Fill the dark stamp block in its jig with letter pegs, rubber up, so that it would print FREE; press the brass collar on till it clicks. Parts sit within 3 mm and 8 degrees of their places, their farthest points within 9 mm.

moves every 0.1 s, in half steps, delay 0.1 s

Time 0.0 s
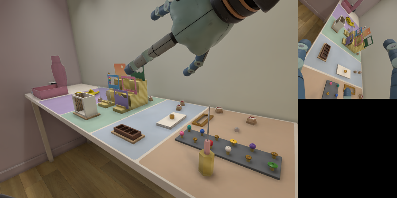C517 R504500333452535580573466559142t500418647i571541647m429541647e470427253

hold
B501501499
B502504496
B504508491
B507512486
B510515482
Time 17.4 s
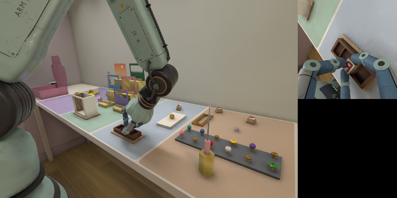C517 R475565379450575543558566453018t500487642i518506645m481505645e466441344

R500492500t500493503i497502499m503502499
R500490500t500488504i504506501m496506501
Rt500488503i505507501m495507501
Rt500492502i505507501m495508502
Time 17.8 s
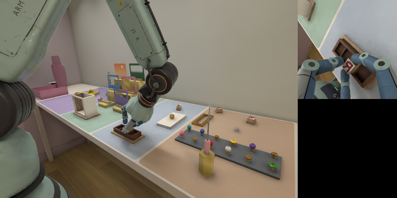C517 R475564379450575543558566453027t500479645i520509646m480508645e465440344

Ri503504501m498505501
hold
R500498500t500496500i503502500m497502500
R500488500
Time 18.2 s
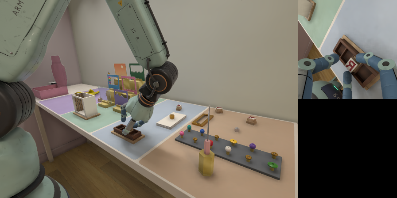C517 R475564379450575543558566453039t500473647i524514647m477514647e465440344

R501472502500502500500
R508448504503504500500
R522428509506510501500
R556430521511524502500
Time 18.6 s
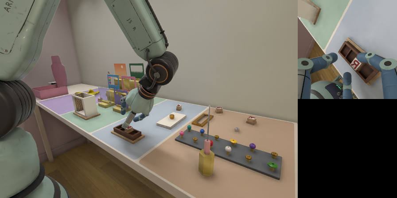C517 R478553381452574547556567452044t500470646i526515647m474515647e457435341

R588446534517536502500
R607462540520542503500
R614476539520542503500
R619486538518540504500
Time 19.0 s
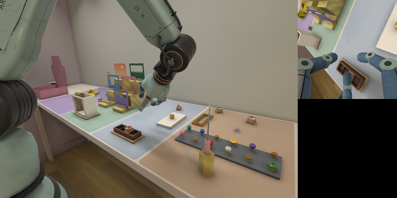C517 R497544388465567565542573447044t500470646i526515647m474515647e459436340

R622494536515538504500
R622500533512536503500
R622502533511532504500
R622504533509528506500
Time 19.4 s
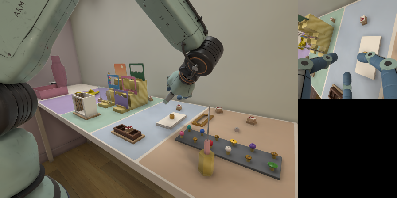C517 R526542398483559579523581445044t500470646i526515647m474515647e474445341

R624508532505526506500
R620512530500522507500
R621514532498522507500
R620522533492520506500
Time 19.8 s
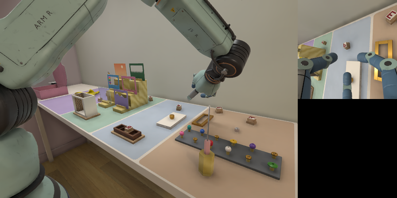C517 R553544405493557582509582443044t500470646i526515647m474515647e487457343

R611528532486518505500
R602538533485518504500
R591544534484518502500
R568550534486514501500
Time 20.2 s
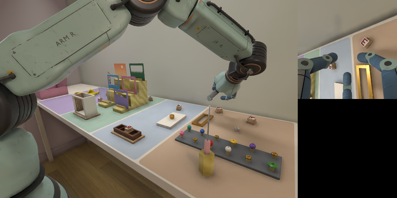C517 R575552412500566575499575434044t500470646i526515647m474515647e498473347

R544552532489510498500
R522542526
R509528516499504498500
R502514509
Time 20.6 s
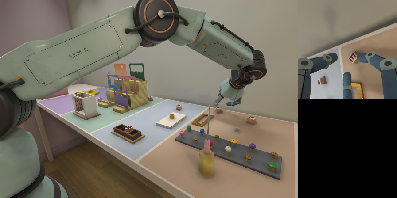C517 R582560417504569572496572431044t500470646i526515647m474515647e502483350

R500506503
hold
hold
R499510506
R500520513
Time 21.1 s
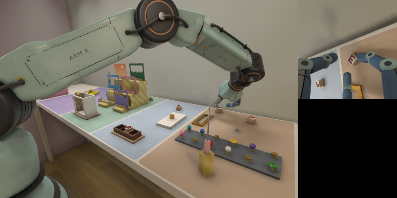C517 R582561418504569572496572431044t500470646i526515647m474515647e502484350

R499528518500498500500
R500530520
R499528518
R501516514
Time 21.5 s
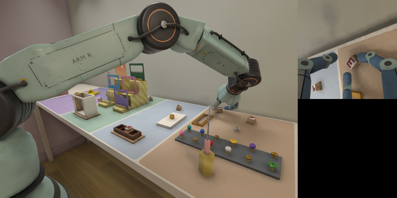C517 R581566421504569572496572431044t500470646i526515647m474515647e503488352

R500508507
hold
hold
hold
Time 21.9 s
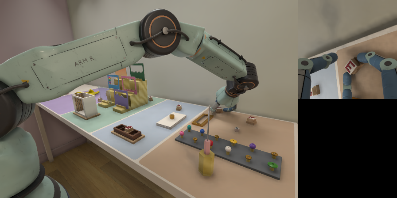C517 R581569423504569572496572431044t500470646i526515647m474515647e503490353

Rt500511500i490494500m510494500
hold
Rt500501500i498499500m502499500
Rt500505498i493496497m507496497
Rt500508496i489494494m512494494
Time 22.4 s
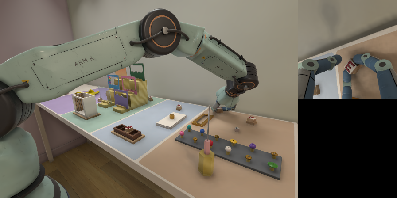C517 R581569423504569572496572431030t500477646i520511646m480511646e503490353

Rt500513496i485491493m515492493
Rt500508497i486493494
hold
hold
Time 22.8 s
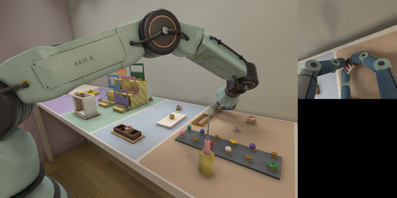C517 R581569423504569572496572431018t500488642i519505645m481506645e503490353

hold
hold
hold
R500486500
R501470502496500495500
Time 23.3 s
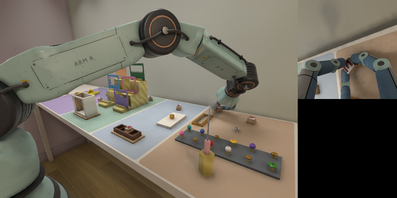C517 R581568423504569572496572431018t500488642i519505645m481506645e503489353

R502452506483498478500
R502446509470496460500
R495444504455492444500
R486452495445486436500
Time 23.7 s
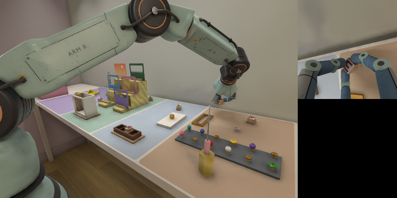C517 R582557423523579557517554418018t500488642i519505645m481506645e494473357

R479456488444482442500
R475460486447480450500
R472466486450478457500
R472472489454478465500
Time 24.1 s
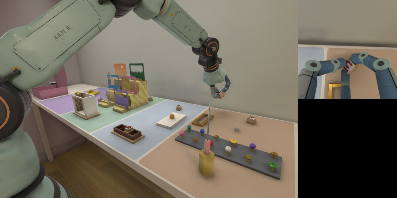C517 R578548420548582531544508411018t500488642i518505645m481506645e479459360

R471476492456476468500
R468476491456476471500
R466480488455474474500
R462480489451472472500
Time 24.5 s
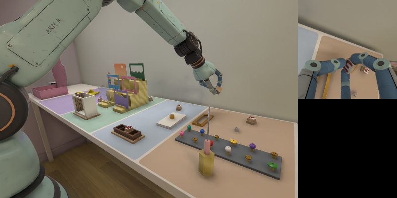C517 R571543418562577517558469425018t500488642i518505645m481506645e471452362

R452482486446468471500
R442482483438462471500
R430482477431458472500
R421484474424456475500
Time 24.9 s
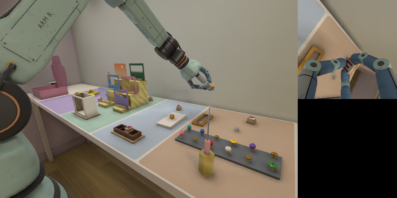C517 R559539413575566504563431465018t500488642i518505645m481506645e461445361

R411488474418454481500
R406492475417456490500
R405498474416458498500
R404504472418460507500
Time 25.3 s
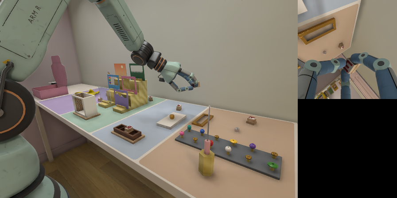C517 R539537407582557495555423532018t500488642i519505645m481506645e451440359

R403508470416464515500
R404510469418466521500
R404512472420466527500
R405512474424466529500
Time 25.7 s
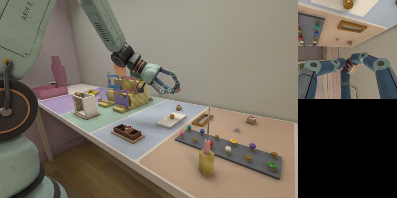C517 R520538401579559484547459578018t500488642i519505645m481506645e446437357

R404512472424466532500
R404514472424464535500
R404518472424462539500
R406520475427462542500
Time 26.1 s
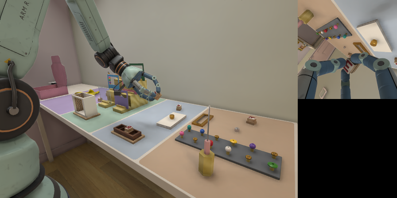C517 R499540395572562470524518596018t500488642i519505645m481506645e440435357

R408522474426462545500
R411526474426460545500
R415534476430460547500
R423544478435464546500
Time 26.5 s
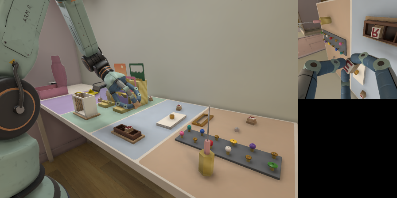C517 R477546387563563455478571567018t500488642i519505645m481506645e436437362

R442554483452474536500
R463560490468482524500
R484548495486492511500
R496532498496500505500
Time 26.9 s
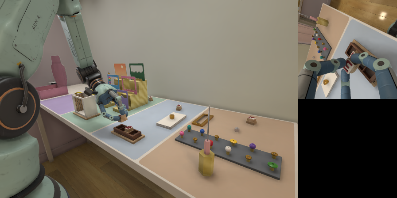C517 R469557384560561448456580542018t500488642i519505645m481506645e435443373

R499518498
R500506500
hold
hold
R501504502
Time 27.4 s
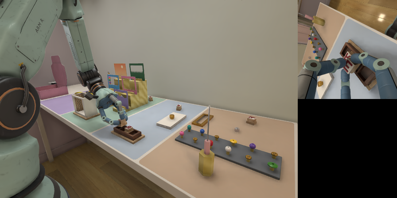C517 R469559384559561447456579543018t500488642i519505645m481506645e436444374

R503508500500498500500
R504510499
R504510499
R504510502501500502500
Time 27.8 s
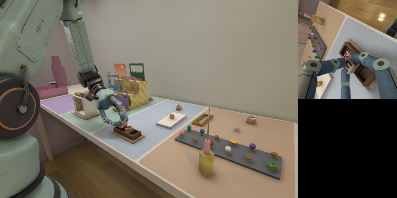C517 R469561384559561448456579542018t500488642i519505645m481506645e436445376

R504508502
R503506500
R501506502
R501504502
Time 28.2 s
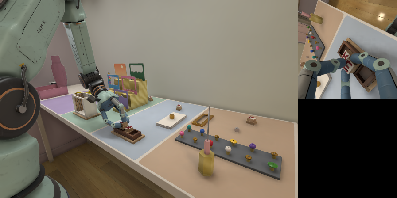C517 R470562384559562448455578543018t500488642i519505645m481506645e436446376

R501502502
R500502500
R498504501
R500504500505500504500
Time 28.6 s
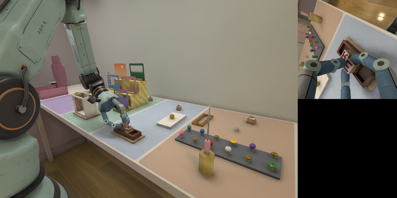C517 R470563385559562448455578543018t500488642i519505645m481506645e437447377

R502504499509500508500
R504504495511500512500
R505504496512500513500
R503504498510500510500
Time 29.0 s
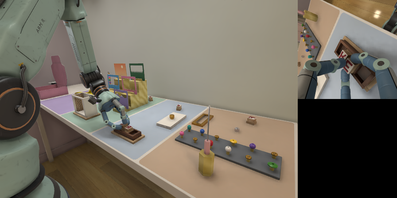C517 R470565384554569452450572548018t500488642i519505645m481506645e438443372

R502504499505500506500
R502502499502500503500
hold
R500500500
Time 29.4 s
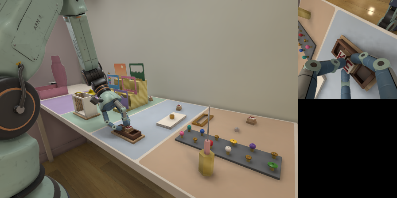C517 R471565384551573455447568550018t500488642i519505645m481506645e438442371

hold
Ri487497494m513496494
R500498500t500497501i491499496m509499496
R500496500t500490503i499503499m501503499
R500494500t500486504i505506501m496506501
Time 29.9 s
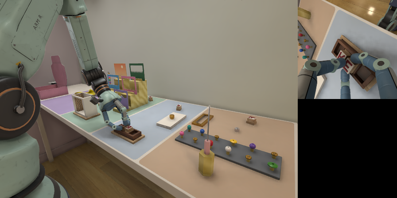C517 R471565384551573455447568550020t500485643i519505645m481506645e438442370

R500492500i505507501m495507501
R500494500i505508502m495507502
Ri502504501m498504501
hold
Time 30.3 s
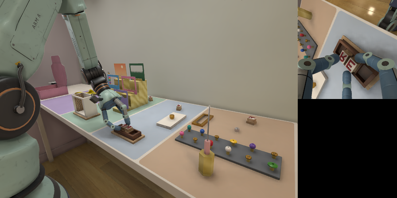C517 R471564384551573455447568550037t500474646i523514647m477514647e438441369

hold
Rm500499500
R500492500t500498500i501501500m498500500
R500478500
R504454505502494499500t500498500m499501500
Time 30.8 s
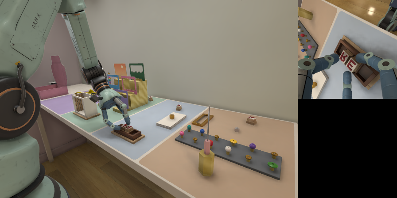C517 R471561384551573455447568550039t500473646i524514647m476514647e438440368

R512428516505484496500i501500500
R528414534510466493500
R546416558513444488500
R556426578519428488500
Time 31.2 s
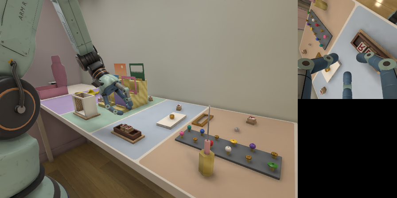C517 R477544393564573475438568540041t500472646i525514647m476514647e435432352

R558438591524422492500
R553452590524420499500
R548468587522422509500
R540482580518428514500
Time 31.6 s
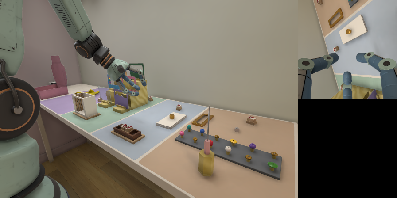C517 R488534414563574526423562511041t500472646i525514647m476514647e433428336

R532490573515430516500
R527494570515428514500
R524496569518426511500
R526502571520424507500
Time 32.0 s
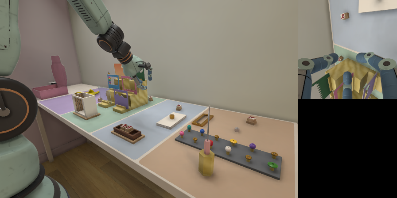C517 R493533430531574560420555474041t500472646i525514647m476514647e436428339

R530506573523424500500
R535512576527422492500
R539522578528416487500
R540532577527418480500
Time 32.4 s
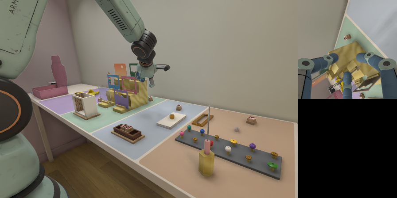C517 R498534445497563578443563447041t500472646i525514647m476514647e449435349

R536538575524422475500
R531544574524426472500
R528546571522432473500
R524546565521440474500
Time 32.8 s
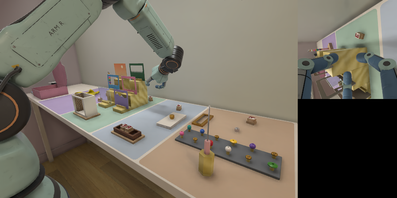C517 R504543463458553574496581441041t500472646i525514647m476514647e475461369

R521546562522448476500
R516546558520456480500
R513546558516464481500
R502544553512474486500
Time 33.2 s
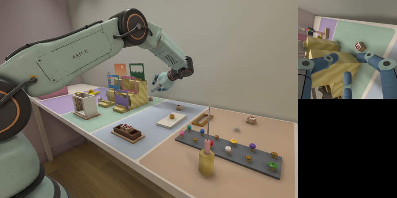C517 R507553476442551563528586457041t500472646i525514647m476514647e484487381

R492546546510482490500
R489540536505490494500
R488530524
R492518513502500499500
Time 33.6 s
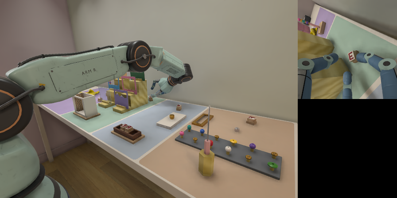C517 R505562483439552559537585463041t500472646i525514647m476514647e485504386

R496506505
hold
hold
hold
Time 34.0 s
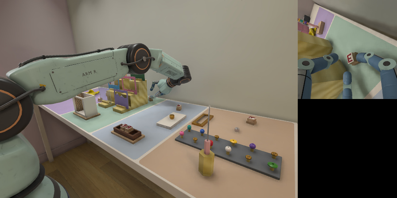C517 R504563484439552560537586464041t500472646i525514647m476514647e485504386

R495508506
R487516512
R480522517
R477522520
R482518516
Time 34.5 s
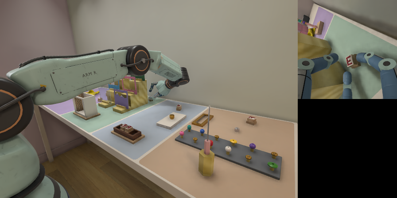C517 R501567487439552560537586464041t500472646i525514647m476514647e483506388

R488512511
R493506508
hold
hold
